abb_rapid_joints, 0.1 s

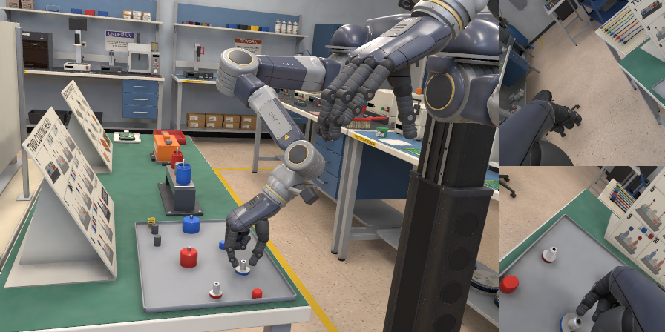R joints -7 85 -121 95 44 -75 120, 408 70 892, 0 -1 -100, 100 0 0, 11, tips 15 29 124, 15 65 125, 6 43 74, -10 40 66, -21 39 60. L joints 94 88 -46 112 94 -96 18, 361 381 1226, 0 0 -100, -100 0 0, 96, tips 15 12 123, 21 -106 124, 4 -106 125, -13 -107 122, -28 -104 102. Torso joints 645. Base. Camera 664 867 1314, -29 -92 -26, -96 28 8
T_ROB_R: MoveAbsJ [-6.7,84.8,-121.0,94.7,44.1,-74.9,120.1], vmax, fine, tool0;
T_ROB_R: g_MoveTo 10.6;
T_ROB_R: Set_thumb [14.6,28.6,124.3];
T_ROB_R: Set_index [15.1,65.1,125.2];
T_ROB_R: Set_middle [6.5,43.4,74.4];
T_ROB_R: Set_ring [-10.1,40.4,66.2];
T_ROB_R: Set_little [-21.3,39.4,59.9];
T_ROB_L: MoveAbsJ [94.3,88.5,-45.8,112.5,94.1,-96.3,18.1], vmax, fine, tool0;
T_ROB_L: g_MoveTo 96.0;
T_ROB_L: Set_thumb [15.1,12.0,123.1];
T_ROB_L: Set_index [21.1,-105.7,124.2];
T_ROB_L: Set_middle [4.0,-106.2,125.3];
T_ROB_L: Set_ring [-12.5,-106.9,121.5];
T_ROB_L: Set_little [-28.1,-104.4,102.2];
Set_torso [644.8];
Set_base [0.0,0.0,0.0];

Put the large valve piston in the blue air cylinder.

T_ROB_R: MoveAbsJ [-6.7,84.8,-121.0,94.7,44.2,-74.9,120.0], vmax, fine, tool0;
T_ROB_R: g_MoveTo 3.6;
T_ROB_R: Set_thumb [14.6,33.0,124.3];
T_ROB_R: Set_index [15.1,61.6,125.2];
T_ROB_R: Set_middle [6.4,43.3,74.4];
T_ROB_R: Set_ring [-10.2,40.6,65.8];
T_ROB_R: Set_little [-21.0,39.5,60.0];
